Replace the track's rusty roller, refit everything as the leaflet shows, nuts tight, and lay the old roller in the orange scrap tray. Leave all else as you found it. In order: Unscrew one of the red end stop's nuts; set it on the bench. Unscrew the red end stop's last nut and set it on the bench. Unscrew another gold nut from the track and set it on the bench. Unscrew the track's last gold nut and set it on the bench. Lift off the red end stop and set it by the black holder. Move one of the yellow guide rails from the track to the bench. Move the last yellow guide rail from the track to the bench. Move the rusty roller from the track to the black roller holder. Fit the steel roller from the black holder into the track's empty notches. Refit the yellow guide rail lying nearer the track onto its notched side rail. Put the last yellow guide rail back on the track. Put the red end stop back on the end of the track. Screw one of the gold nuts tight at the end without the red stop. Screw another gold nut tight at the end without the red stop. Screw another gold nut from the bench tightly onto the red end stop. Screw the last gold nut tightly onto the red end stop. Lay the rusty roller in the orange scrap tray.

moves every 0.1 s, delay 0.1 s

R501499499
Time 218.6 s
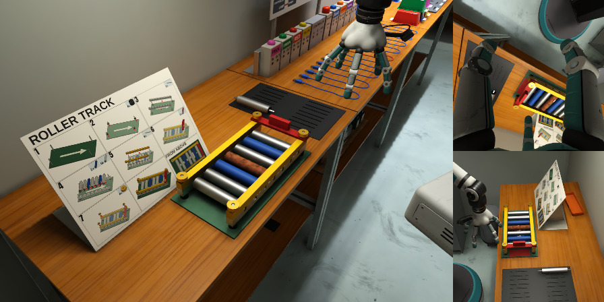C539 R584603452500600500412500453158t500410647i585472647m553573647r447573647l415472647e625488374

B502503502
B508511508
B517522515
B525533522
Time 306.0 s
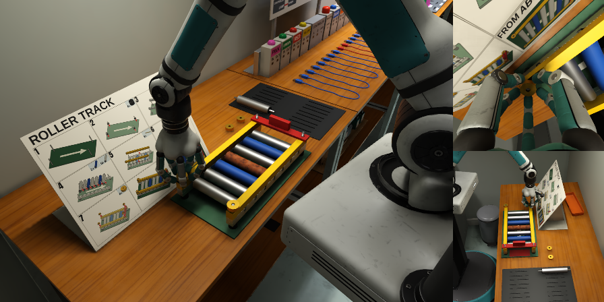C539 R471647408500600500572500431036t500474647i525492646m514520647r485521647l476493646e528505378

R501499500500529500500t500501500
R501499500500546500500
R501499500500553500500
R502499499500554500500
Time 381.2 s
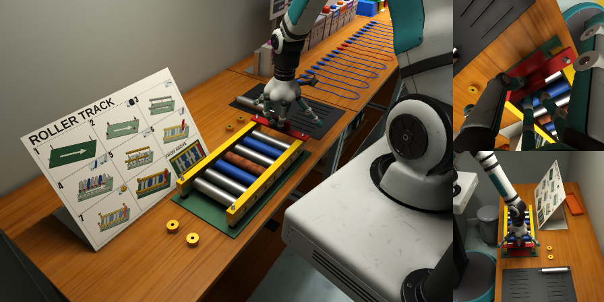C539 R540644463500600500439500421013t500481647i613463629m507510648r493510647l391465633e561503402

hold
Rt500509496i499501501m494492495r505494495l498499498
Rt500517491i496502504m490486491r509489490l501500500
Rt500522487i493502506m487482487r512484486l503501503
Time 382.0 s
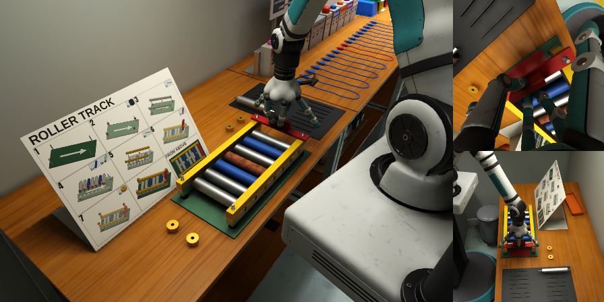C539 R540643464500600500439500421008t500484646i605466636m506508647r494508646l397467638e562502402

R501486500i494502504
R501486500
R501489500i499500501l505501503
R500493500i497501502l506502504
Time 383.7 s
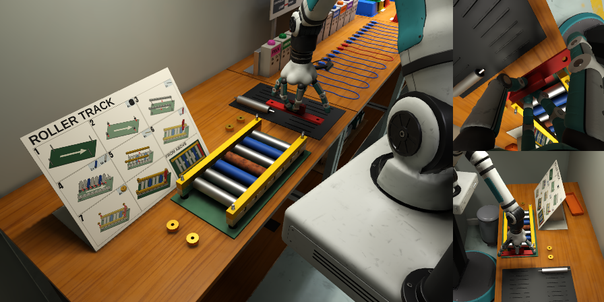C539 R554643477500600499440499420008t500484646i593470643m506508647r494508647l411471645e567507410

R499538498
R500528498
R500519499
R501512499
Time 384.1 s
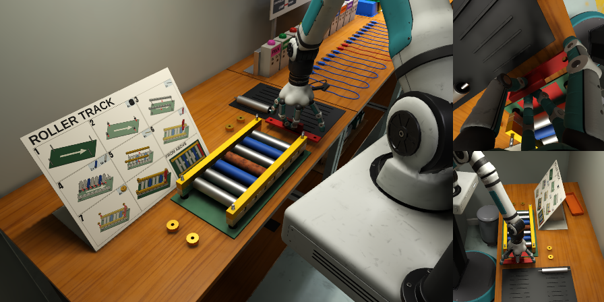C539 R554657477500600499440499420008t500484646i589471645m506508647r494508647l411471645e566514417

R500509498
hold
R500500500
hold
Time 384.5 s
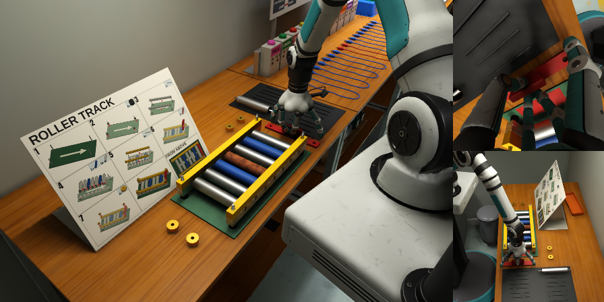C539 R554661477500600500440500420008t500484646i589471645m506508647r494508647l411471645e566516418

hold
Rt500516490m491486489r508490492
Rt500506497m497495497r503496498
Rt500499500m500501500r500501500
hold
Rt500499500m500500499r500500499
Rm500500499r500500499
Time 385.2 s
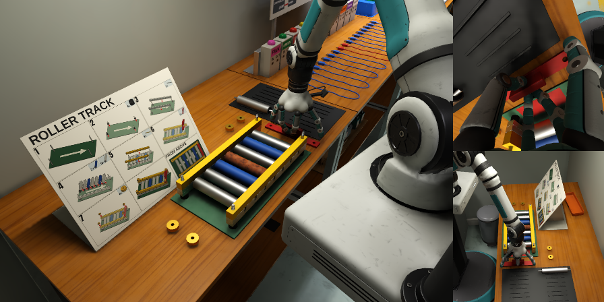C539 R554661477500600500440500420013t500481647i589471645m507510647r492510647l411471645e566516418

Rt500498499i502500499m502502499r498502499l498499499
Rt500493500i509497495m505506500r495507500l491497495
Rt500490500i515495491m507509500r494509500l487496493
Rt500493500i516495490l487496492
Rt500498500i514495490r497505500l486495490
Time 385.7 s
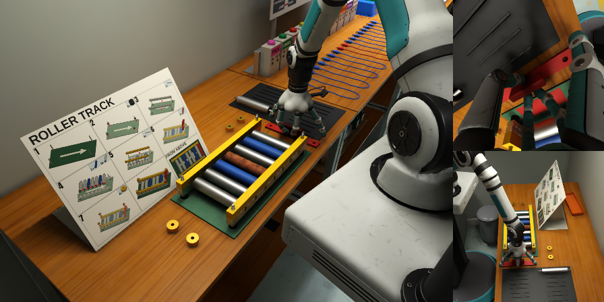C539 R554661477500600500440500420031t500472647i602467638m512517647r487517647l400468639e566516418

Rt500502500i510497493l489496491
Rt500503500i506498495l492497494
Rt500503500i503499497l495499496
hold
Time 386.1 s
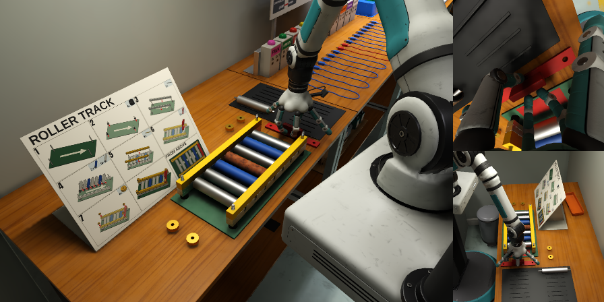C539 R554661477500600500440500420032t500475647i611464631m514519647r486519647l388463630e566516418

Ri502499498
Rt500499500i504499496m501502500r499502500l498499498
R501493499t500497500i504499496m502503500r498503500
R501485499i502499498
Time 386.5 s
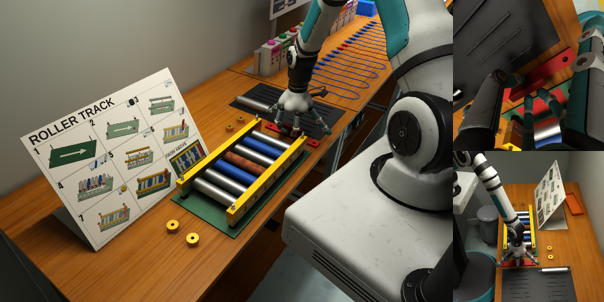C539 R554660477500600500440500420034t500475647i611464631m515520647r485520646l388464630e566515418

R500472499i502499498l499500499
R498464497500502500500
R486463491500512500500i501500499
R472469483500522500500l498499498
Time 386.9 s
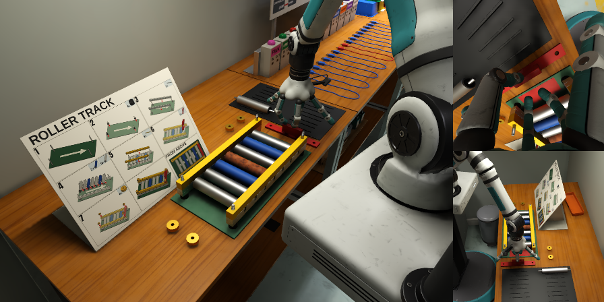C539 R552647475500600500434500425038t500473647i613463629m516522647r484522647l389464631e566507410

R461479476500530500500
R456489473500536500500l498499498
R454494472499538500500i502499498
R453494472499538500500
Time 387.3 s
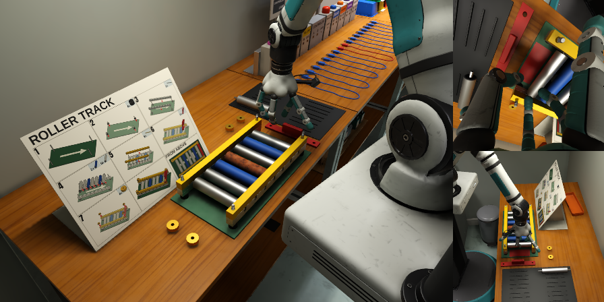C539 R533641465501600500406501465038t500473647i611464631m516522647r484522647l387463629e559502401

R454494471500538501500
R454494471500538501500i501500499
R454494472500538501500
R454495473500538501500
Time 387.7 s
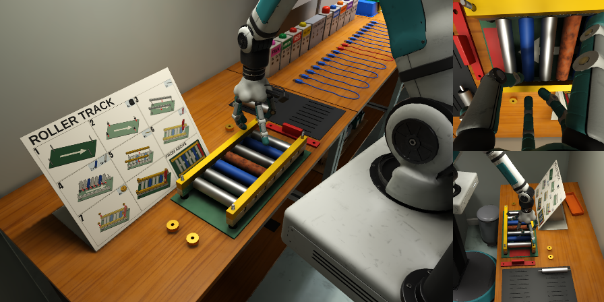C539 R513639452500600500402500521039t500473647i612464630m516522647r484522647l387463629e551501394

R459497475499535501500
R466501478499529500500
R478506486500519500500
R490509493500510501500
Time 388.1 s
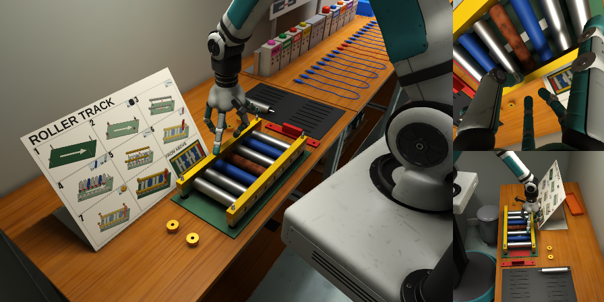C539 R498639443501600500419501559039t500473647i611464631m516522647r484522647l387463629e544502391

R498506498
hold
hold
hold
hold
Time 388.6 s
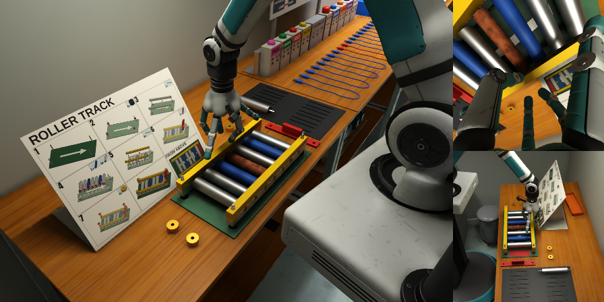C539 R497641443500600500421500561039t500473647i611464631m516522647r484522647l387463629e543503392

hold
R502499501
hold
R502499500
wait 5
R501506500
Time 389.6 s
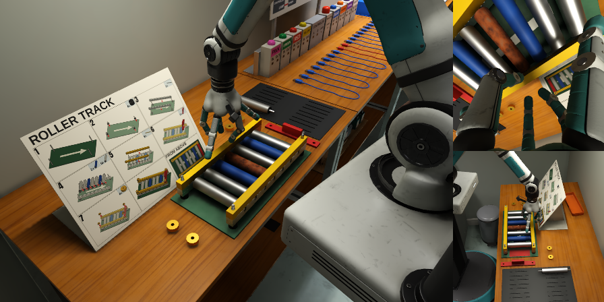C539 R497641443500600500421500561039t500473647i611464631m516522647r484522647l387463629e543503392

R501513500
R501519500
R501520500
R502518500
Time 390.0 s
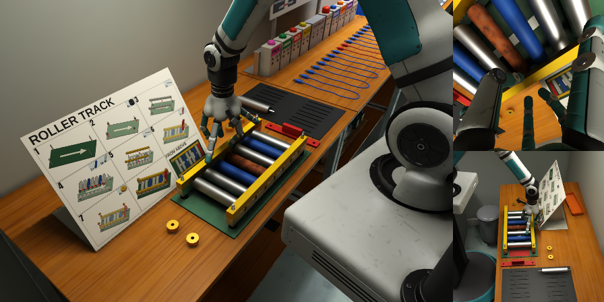C539 R497647443500600500421500561039t500473647i611464631m516522647r484522647l387463629e540506395

R502512500
R501505500
hold
hold
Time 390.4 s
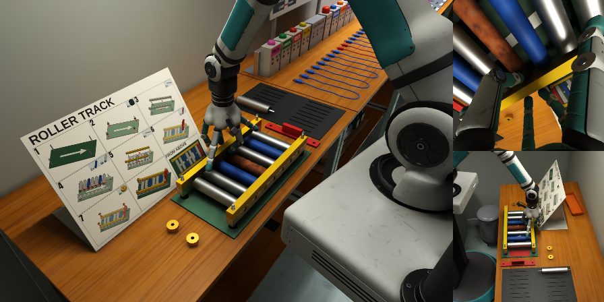C539 R497652443500600500421500561038t500473646i611464631m516522647r484522647l387463629e539508397

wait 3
Rt500503500m498497500r502497500
Rt500504500m497495500r503496500
Rt500505500
Rt500504500m497495500r503496500
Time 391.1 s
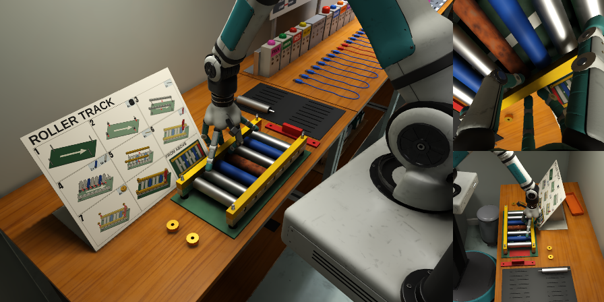C539 R497652443500600500421500561031t500477646i611464631m514518647r486519647l387463629e539508397

Rt500504501m496495500r503496500
Rt500504501m496495500r503496500
Rt500504500m499499499r503496500
Rt500506500r503496500
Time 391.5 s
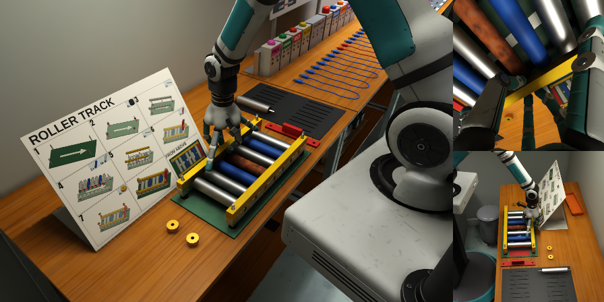C539 R497651443500600500421500561022t500481647i611464631m511515648r489515647l387463629e539508397

Rt500502499m498497498r501499499
Rt500514492i499500500m491487493r508489493l502501502
Rt500526481i497501502m484477484r514479483l505502504
Rt500534472i495502505m480472476r519473476l507502506
Rt500533473i495502504m482473477r517474477l506502505
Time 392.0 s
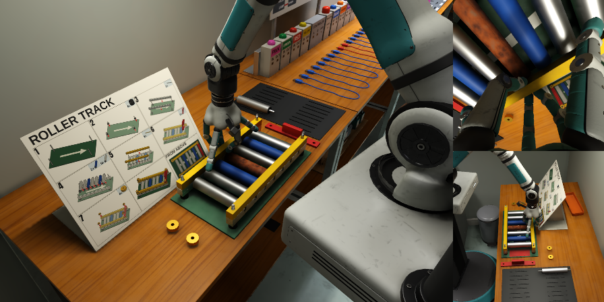C539 R497652443500600500421500561016t500484646i607465634m508513646r492514646l390465632e539508397

Rt500532474i496501503l506502505
Ri496501503m484472478l506502505
Ri494502504m485472478r515474479l506502504
Ri496501503l506502504
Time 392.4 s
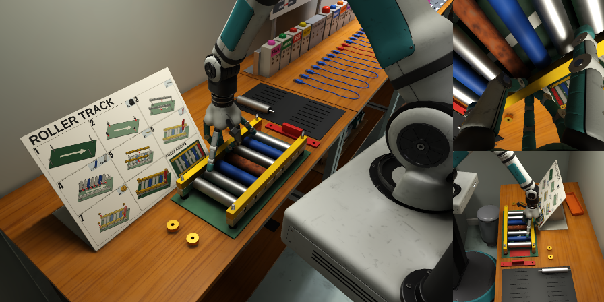C539 R497652443500600500421500561015t500484645i602467638m507514646r492514645l397467638e539508397

hold
R501497500i498501501r514474478l506502503
R501495500i500500499l505502503
R501494500i501500499m486472477r514473478l505502503
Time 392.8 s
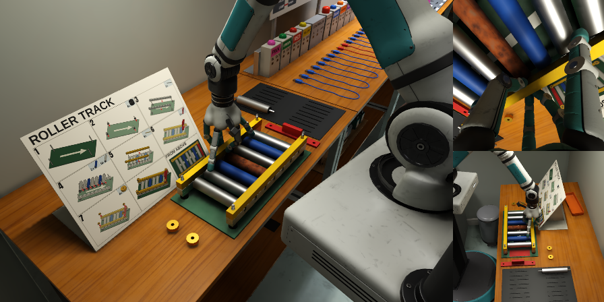C539 R497651443500600500421500561015t500484645i598468641m507514646r492514645l404469642e539508396

R502495500i497501501l505502503
Ri494502503l504501502
hold
Ri494502503m486471478r513473479
